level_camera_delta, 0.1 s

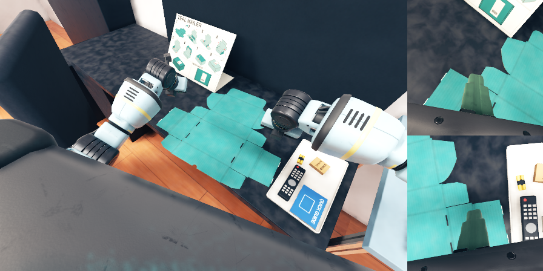R 256 481 374, 23 90 36, 85 -1 -53, 0. L -103 481 608, 15 79 60, 98 -2 -22, 0. Base. Head 21 53. Camera 1385, 0 80 60, 100 0 0

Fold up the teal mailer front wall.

R501505502500500500501 L501505502500500500501 B500500500
